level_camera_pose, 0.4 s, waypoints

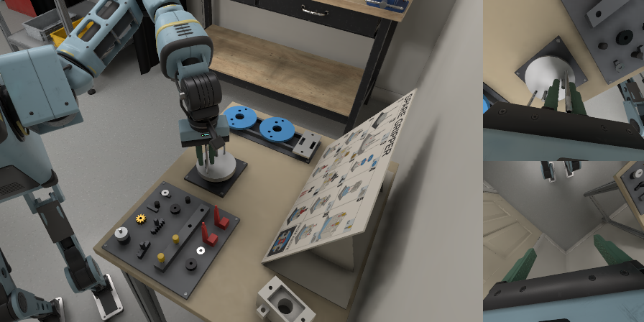R -484 368 133, 0 100 0, 87 0 50, 110. L -71 638 590, 0 100 0, -98 0 -20, 17. Base. Camera 1554, 2 74 68, 100 -3 0
R379592283500600500587500550110 L482659397500600500402500480017 B500500500

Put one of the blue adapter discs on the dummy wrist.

L483646399500600500402500479073
